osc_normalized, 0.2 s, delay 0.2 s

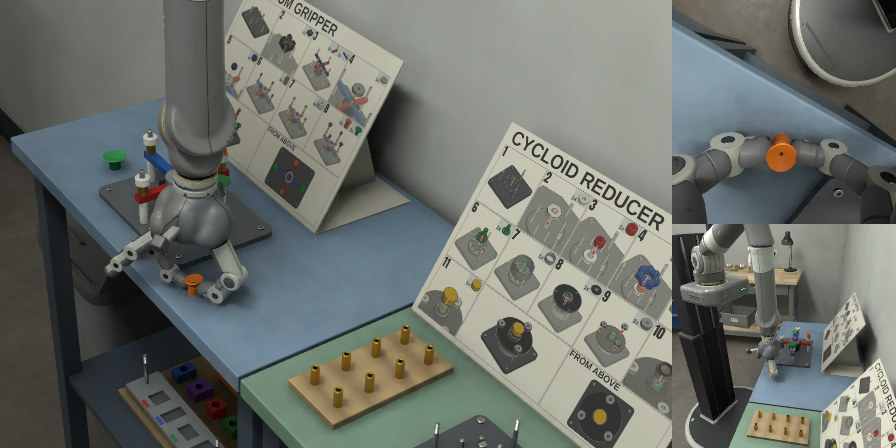R 413 -54 5, -3 3 -100, -74 67 5, 12, tips 0 -21 157, 30 119 162, 0 14 159, -30 117 163. Camera 224 -1316 962, 25 80 -55, 96 -27 5

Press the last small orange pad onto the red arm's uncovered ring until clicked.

[-0.008, 0.036, 0.191, 0.000, 0.000, 0.014, 1.00, 0.000, 0.007, 0.000, 0.000, -0.030, 0.016, 0.000, -0.006, 0.000, 0.000, -0.028, 0.017]
